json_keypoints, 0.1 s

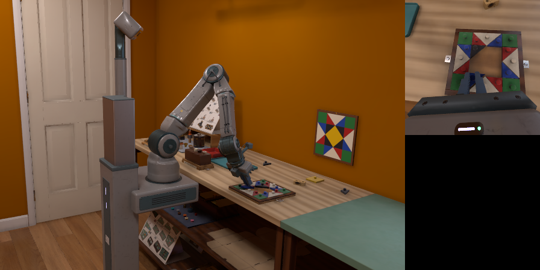R 351 -237 49, 56 10 -82, 17 -98 0, 12. Base. Camera -696 -1499 604, 53 82 -21, 85 -53 2
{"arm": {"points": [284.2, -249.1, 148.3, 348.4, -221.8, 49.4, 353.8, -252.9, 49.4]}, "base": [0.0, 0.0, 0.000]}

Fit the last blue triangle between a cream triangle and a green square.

{"arm": {"points": [284.6, -249.6, 142.0, 349.8, -228.1, 43.0, 353.2, -247.8, 43.0]}, "base": [0.2, 0.0, 0.000]}
